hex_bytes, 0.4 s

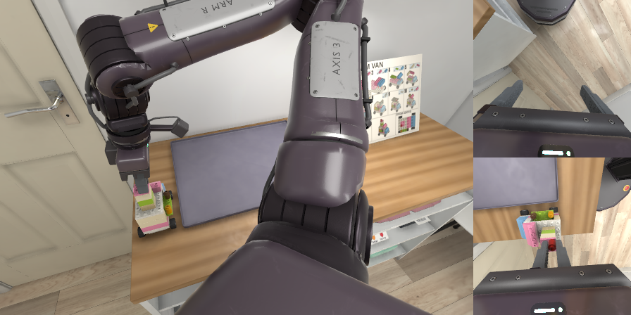R -202 365 304, -12 99 -3, 30 0 -95, 14. L -441 405 41, 0 100 0, -45 0 -89, 110. Base. Head -63 43. Camera 545, 0 68 73, 100 0 0

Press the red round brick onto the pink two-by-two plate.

8007F98007FF808802C54800800800800800800000800800800800800
